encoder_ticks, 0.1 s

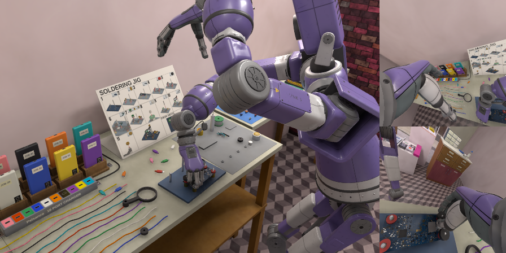R joints 94 16 -98 78 112 -56 -70, 423 71 53, 0 0 -100, -49 87 0, 17, tips 15 31 124, 24 62 125, 7 64 125, -10 41 62. L joints 138 34 -63 98 -97 111 -120, 464 111 541, 0 0 -100, -100 0 0, 96, tips 15 12 123, 21 -106 124, 4 -106 125, -13 -107 122. Torso joints 465. Base. Camera 281 1041 877, 14 -84 -52, -98 -19 3
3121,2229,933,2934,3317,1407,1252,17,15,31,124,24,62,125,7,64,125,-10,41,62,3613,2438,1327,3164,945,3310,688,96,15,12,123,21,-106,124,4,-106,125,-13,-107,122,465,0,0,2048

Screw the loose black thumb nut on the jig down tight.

3125,2246,926,2965,3297,1445,1313,2,17,49,118,22,53,122,6,53,121,-10,41,59,3614,2438,1327,3165,946,3310,688,96,15,12,123,21,-106,124,4,-106,125,-13,-107,122,465,0,0,2048
